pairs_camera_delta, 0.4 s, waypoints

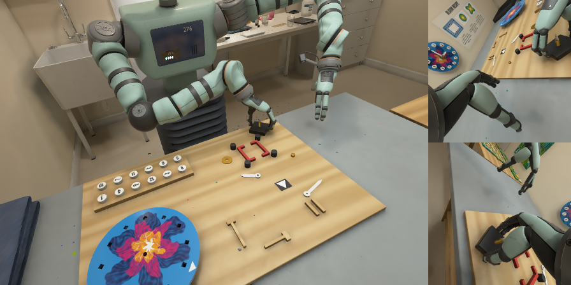R 157 -60 768, 10 77 62, 88 22 -42, 53, tips 13 5 105, 18 71 105, 4 71 105. L 329 -108 713, 10 78 62, 28 -62 73, 81, tips 13 10 103, 18 -89 104, 3 -89 105. Base. Camera 480, -10 -78 -62

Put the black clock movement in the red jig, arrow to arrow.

R: position x=-2 y=-13 z=-13 rotation rx=-0.2 ry=+0.8 rz=+0.2 grip=-17 thumb thumb_x=+1 thumb_y=+22 thumb_z=-2 index index_x=-1 index_y=-15 index_z=-1 middle middle_x=+0 middle_y=-9 middle_z=-1 | base forward=+0 left=+0 turn_left=+0.0
